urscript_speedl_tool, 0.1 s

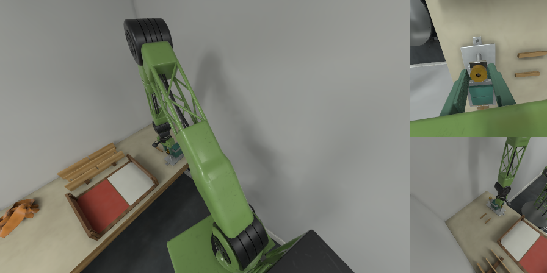R -261 776 666, 0 100 0, -87 0 49, 38. Camera 882, 0 69 73, 100 0 0

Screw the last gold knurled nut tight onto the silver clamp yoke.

speedl(in_tool([0.000, 0.000, 0.000, 0.00, 0.00, -1.58]), a=5)
rq_move(162)
